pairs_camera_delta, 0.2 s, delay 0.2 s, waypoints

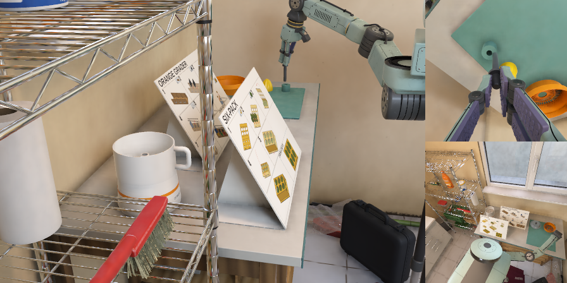R 303 -340 1867, -14 79 59, -79 27 -55, 11. Base. Camera 602, -3 -91 -40

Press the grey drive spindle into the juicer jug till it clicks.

position x=-45 y=+15 z=-83 rotation rx=-0.1 ry=-4.2 rz=-1.7 grip=-11 | base forward=+0 left=+0 turn_left=+0.0
